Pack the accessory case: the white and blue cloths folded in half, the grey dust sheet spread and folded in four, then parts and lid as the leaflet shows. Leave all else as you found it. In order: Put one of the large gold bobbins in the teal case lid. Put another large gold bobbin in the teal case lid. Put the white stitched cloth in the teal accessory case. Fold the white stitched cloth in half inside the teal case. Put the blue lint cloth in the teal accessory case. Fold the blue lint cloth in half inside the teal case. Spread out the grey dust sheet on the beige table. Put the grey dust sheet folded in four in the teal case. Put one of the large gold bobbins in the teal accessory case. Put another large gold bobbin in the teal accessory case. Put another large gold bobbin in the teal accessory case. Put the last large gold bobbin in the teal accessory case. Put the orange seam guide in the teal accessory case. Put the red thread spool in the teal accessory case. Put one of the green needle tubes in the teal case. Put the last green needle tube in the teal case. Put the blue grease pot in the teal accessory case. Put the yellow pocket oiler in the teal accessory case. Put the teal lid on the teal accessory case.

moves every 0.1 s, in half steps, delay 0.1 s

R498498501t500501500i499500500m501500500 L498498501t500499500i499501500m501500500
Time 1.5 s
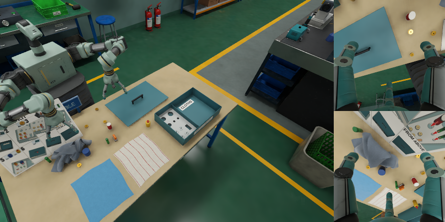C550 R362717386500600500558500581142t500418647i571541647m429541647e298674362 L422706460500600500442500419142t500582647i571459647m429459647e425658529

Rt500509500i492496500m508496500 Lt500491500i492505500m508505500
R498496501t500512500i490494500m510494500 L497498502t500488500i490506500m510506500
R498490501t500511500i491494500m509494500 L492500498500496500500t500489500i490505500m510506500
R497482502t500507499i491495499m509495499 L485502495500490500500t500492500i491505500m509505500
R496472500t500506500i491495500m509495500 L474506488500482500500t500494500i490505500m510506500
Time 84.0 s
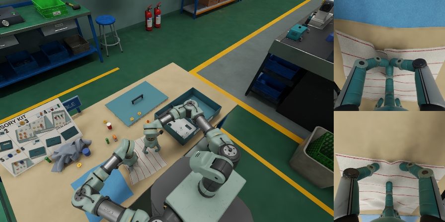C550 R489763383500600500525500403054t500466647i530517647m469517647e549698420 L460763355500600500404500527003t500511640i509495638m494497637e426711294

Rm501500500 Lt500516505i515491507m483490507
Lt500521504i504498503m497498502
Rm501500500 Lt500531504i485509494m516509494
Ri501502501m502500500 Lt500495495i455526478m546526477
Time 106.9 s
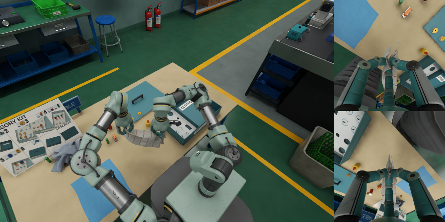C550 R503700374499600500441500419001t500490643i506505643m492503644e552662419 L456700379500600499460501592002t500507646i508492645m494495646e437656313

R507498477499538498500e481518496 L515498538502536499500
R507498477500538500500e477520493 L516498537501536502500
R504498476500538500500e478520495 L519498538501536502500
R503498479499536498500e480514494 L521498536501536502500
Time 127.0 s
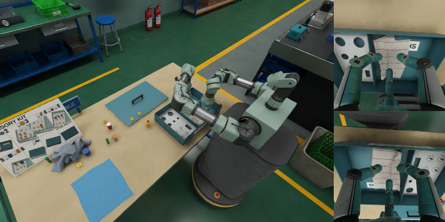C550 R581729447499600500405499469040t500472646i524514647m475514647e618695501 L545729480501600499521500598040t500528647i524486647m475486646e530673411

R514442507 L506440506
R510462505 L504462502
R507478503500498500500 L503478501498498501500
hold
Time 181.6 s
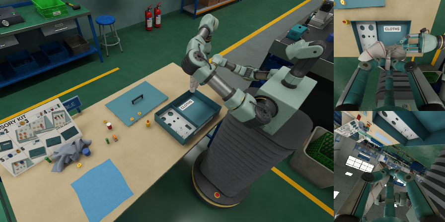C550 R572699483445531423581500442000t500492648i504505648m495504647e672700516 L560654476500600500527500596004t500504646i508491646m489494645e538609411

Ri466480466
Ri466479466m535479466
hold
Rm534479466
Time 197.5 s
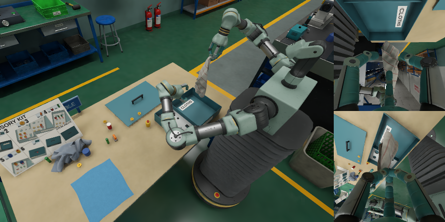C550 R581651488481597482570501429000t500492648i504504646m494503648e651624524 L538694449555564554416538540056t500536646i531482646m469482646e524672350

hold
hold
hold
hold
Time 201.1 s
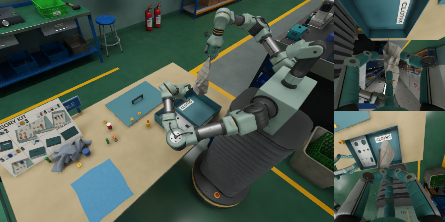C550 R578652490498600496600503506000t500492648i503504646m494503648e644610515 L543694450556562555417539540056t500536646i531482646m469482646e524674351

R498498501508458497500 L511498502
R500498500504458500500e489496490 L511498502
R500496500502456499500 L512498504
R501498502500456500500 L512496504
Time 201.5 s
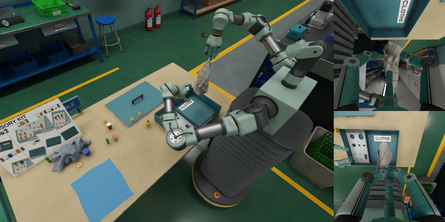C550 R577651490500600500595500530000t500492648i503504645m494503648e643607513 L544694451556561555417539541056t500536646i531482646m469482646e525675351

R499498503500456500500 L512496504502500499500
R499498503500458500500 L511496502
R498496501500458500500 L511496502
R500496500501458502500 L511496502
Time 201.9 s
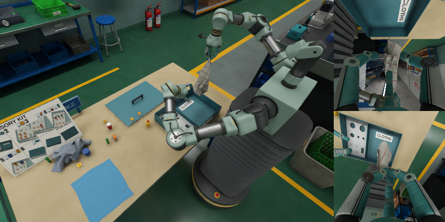C550 R577652491500600500584500554000t500492648i503504645m494503648e643606512 L546694451556561556418539541056t500536646i531482646m469482646e525675351

R500498500501456502500 L511498502
R500498500500456500500 L511498502502500499500
R501498502500456500500 L512498504
R498498501500458500500
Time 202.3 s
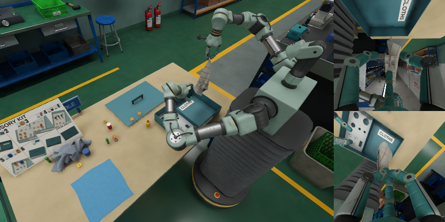C550 R576651491500600501568500573000t500492648i502504645m494503648e643605512 L547694452557560556418539541056t500536646i531482646m469482646e525676351

R498498501500458500500 L511498502
R500498500500456500500 L511498502
R500498500500456500500i469480469 L512498504501500497500
R501498502500456500500 L512496504
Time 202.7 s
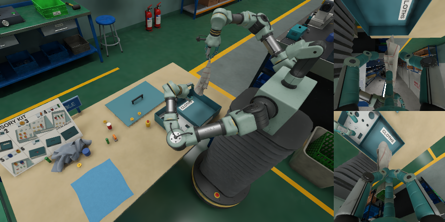C550 R575651491500600500548500588000t500492648i502504645m493503648e642604511 L548694452557560556418539541056t500536646i531482646m469482646e525676352

R499496503500458500500 L511496502
R499496503500458500500 L511496502
R500498500500456500500 L511498502
R500498500500456500500 L511498502
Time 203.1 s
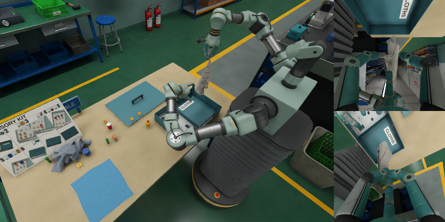C550 R575651491500600500525500597000t500492648i502504645m493503648e642604510 L550694453558559556418540541056t500536646i531482646m469482646e525677352

R500498500500456500500 L511498502502500499500
R499498503500458500500 L511498502
R499498503500458500500 L512496504
R501498502500458500500e492506498 L512496504
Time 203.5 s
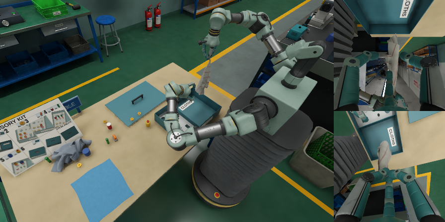C550 R574651492500600501499499600000t500492648i502504645m493503648e642603509 L551694453558558557419541542056t500536646i531482646m469482646e525678352

R500498500500456500500 L512496504
R500498500500456500500 L511498502502500499500
R500498500500458500500 L511498502
R500498500500460500500 L511498502
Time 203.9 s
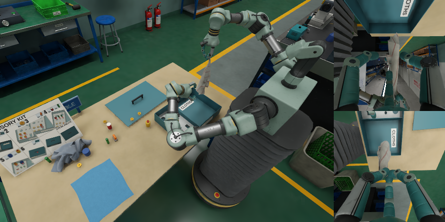C550 R573651492500600500475500597000t500492648i502504645m493503648e641603509 L552694454558558557419541542056t500536646i531482646m469482646e525678353

R500498500500466500500
R501498502500472500500 L508498502
R503496501498482501500
hold
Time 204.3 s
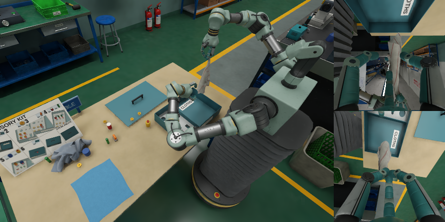C550 R573652492500600501455500589000t500492648i502504645m493503648e641602508 L553694454558557557419541542056t500536646i531482646m469482646e526678353

hold
hold
hold
hold
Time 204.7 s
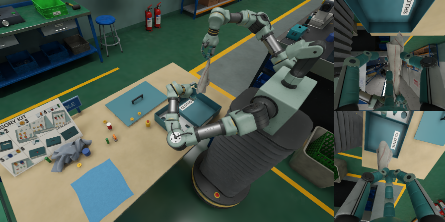C550 R573651492500600500451500587000t500492648i502504645m493503648e641602509 L553694455558557557419541542056t500536646i531482646m469482646e526679353

hold
R506500501
hold
hold
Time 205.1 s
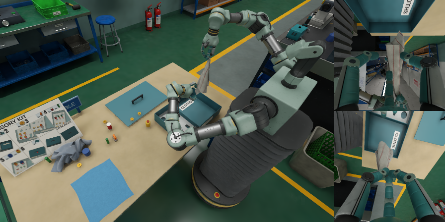C550 R573651492500600500451500587000t500492648i502504645m493503648e641602509 L553694455559557557419541542056t500536646i531482646m469482646e526679353

hold
hold
hold
hold
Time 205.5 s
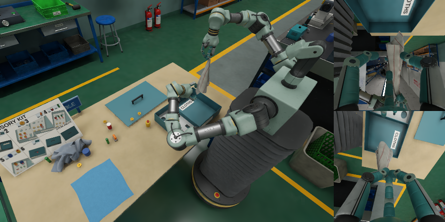C550 R573652492500600500451500587000t500492648i502504645m493503648e641603509 L553694455559557557419541542056t500536646i531482646m469482646e526679353

hold
hold
hold
hold
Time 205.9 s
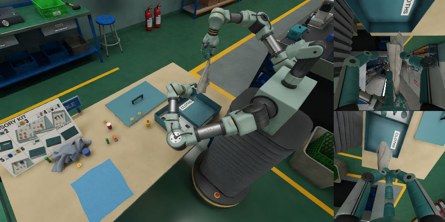C550 R573652492500600500451500587000t500492648i502504645m493503648e641603509 L553694455558557557419541542056t500536646i531482646m469482646e526679353

hold
hold
hold
hold
hold
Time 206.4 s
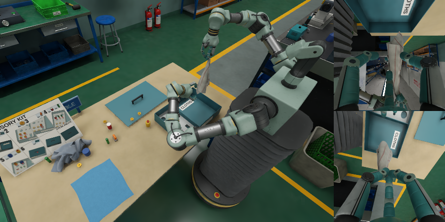C550 R573652492500600500451500587000t500492648i502504645m493503648e641603509 L553694455558557557419541542056t500536646i531482646m469482646e526679353

hold
hold
hold
hold
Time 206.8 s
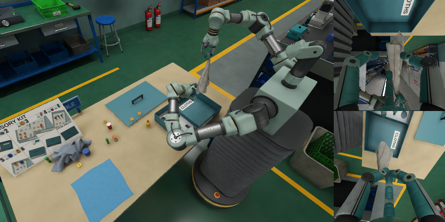C550 R573652492500600500451500587000t500492648i502504645m493503648e641603509 L553694455558557557419541542056t500536646i531482646m469482646e526679353

hold
hold
hold
hold
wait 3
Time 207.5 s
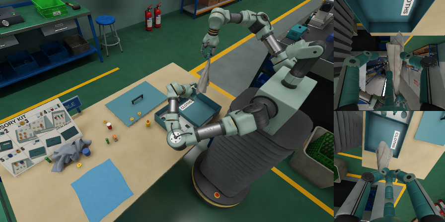C550 R573652492500600500451500587000t500492648i502504645m493503648e641603509 L553694455558557557419541542056t500536646i531482646m469482646e526679353

hold
hold
hold
hold
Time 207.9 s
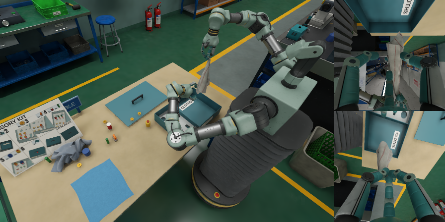C550 R573652492500600500451500587000t500492648i502504645m493503648e641603509 L553694455558557557419541542056t500536646i531482646m469482646e526679353

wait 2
L506496501t500495500i496502500m504503500
L508496502503500501500
L516494506505498504500t500495500i496502500m504502500
L525492510509496506500t500496500i496502500m504502500
L539488516512492511500t500497499i497502499m504502499
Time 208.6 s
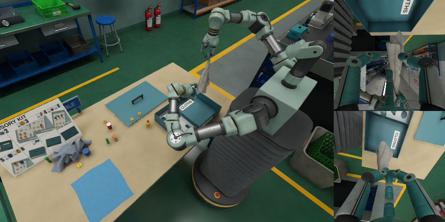C550 R573652492500600500451500587000t500492648i502504645m493503648e641603509 L554694455558557559418539542046t500530646i527484646m473484646e526679353

L548484519516490514500t500488496i485508494m515509494
L556482524520488516500t500497499i496502499m504502499
L559482526522488517500t500492497i489506496m511506496
L562482527522488517500t500506502i506497503m493496503
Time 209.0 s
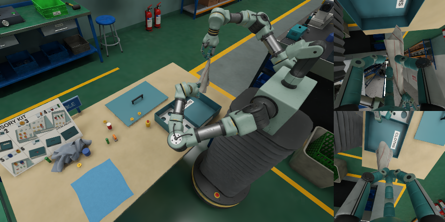C550 R573652492500600500451500587000t500492648i502504645m493503648e641603509 L562692459550555567413529541027t500523644i518489644m482489644e526681353

L562482527522488517500t500506503
L562482527521488518500t500506503
L561482525521488518500
L559480526521488518500
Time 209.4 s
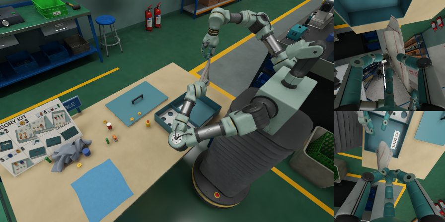C550 R573652492500600500451500587000t500492648i502504645m493503648e641603509 L571689463540550577408515537038t500528647i523487646m476486646e528685355

L558482524522488517500
L550484523519490514500
L540488517515492512500
L526490512509494506500
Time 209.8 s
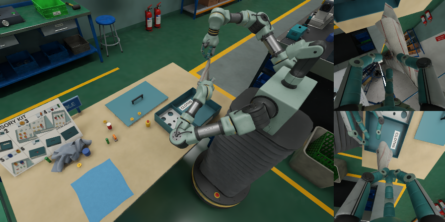C550 R573652492500600500451500587000t500492648i502504645m493503648e641603509 L580686467530544585405503532039t500528647i523487646m476486646e530691363

L515494505505496504500
L508496502
hold
hold
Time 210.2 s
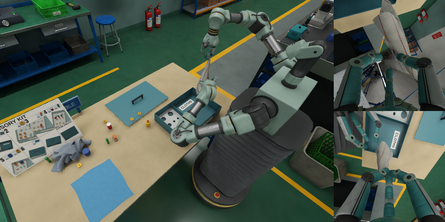C550 R573652492500600500451500587000t500492648i502504645m493503648e641603509 L582686468527542587405500530039t500528647i523487646m476486646e531693366

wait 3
L505498504
L507496507
L509496513
L511496517
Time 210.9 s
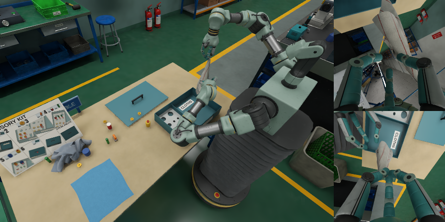C550 R573652492500600500451500587000t500492648i502504645m493503648e641603509 L582686469527542587405500530039t500528647i523487646m476486646e531693367

L512498519
L513498520
L513496520
L513496520
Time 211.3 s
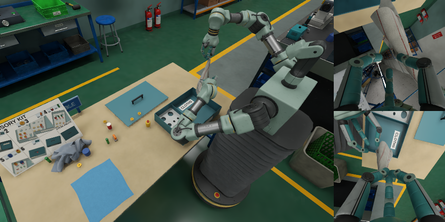C550 R573652492500600500451500587000t500492648i502504645m493503648e641603509 L584686472528542586405500530039t500528647i523487646m476486646e532694371

L512496519
L512498516
L513498513
L513498513
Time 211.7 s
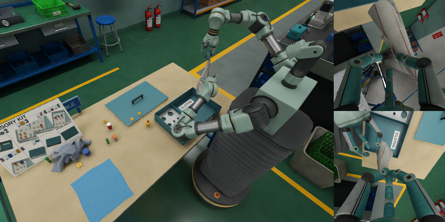C550 R573652492500600500451500587000t500492648i502504645m493503648e641603509 L585686475527542586405500530039t500528647i523487646m476486646e533695376

L513498513
L513498513
L511498510
L510498508
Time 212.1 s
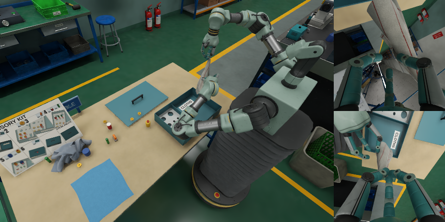C550 R573652492500600500451500587000t500492648i502504645m493503648e641603509 L587686478527542586405500530039t500528647i523487646m476486646e534696379

hold
L505498504
hold
hold
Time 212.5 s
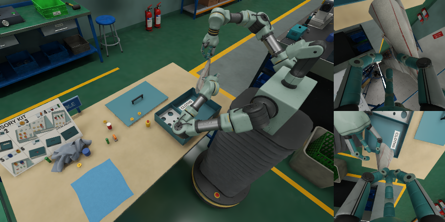C550 R573652492500600500451500587000t500492648i502504645m493503648e641603509 L588686479527542586405500530039t500528647i523487646m476486646e534696380

hold
L503498498
hold
hold
hold
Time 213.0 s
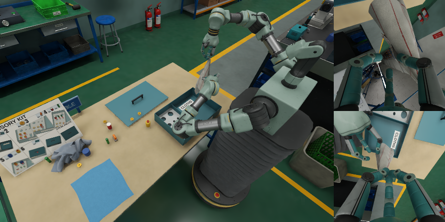C550 R573652492500600500451500587000t500492648i502504645m493503648e641603509 L588686479527542586405500530039t500528647i523487646m476486646e534696381

hold
hold
hold
hold
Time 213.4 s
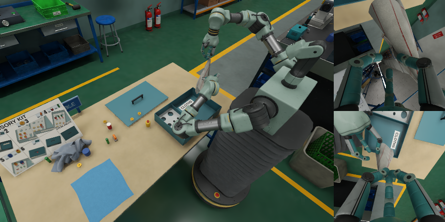C550 R573652492500600500451500587000t500492648i502504645m493503648e641603509 L588686479527542586405500530039t500528647i523487646m476486646e534696381

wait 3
L506498501
L508498502
L512498504
L515498505
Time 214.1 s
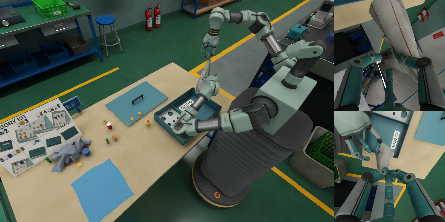C550 R573652492500600500451500587000t500492648i502504645m493503648e641603509 L588686479527542586405500530039t500528647i523487646m476486646e534696381

L515500505
L517502504
L515504502
L515504498
